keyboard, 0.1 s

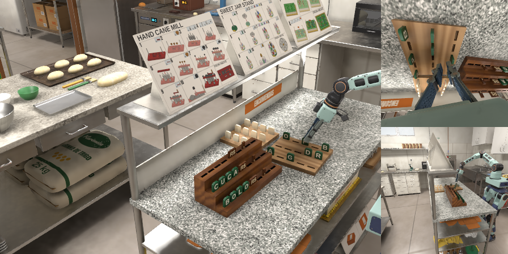R 495 908 1548, -39 91 11, -29 0 -96, 15. Base. Camera 1046, -2 48 88, 100 4 0

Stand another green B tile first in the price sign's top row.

> d19 f2 w11 e3 j1
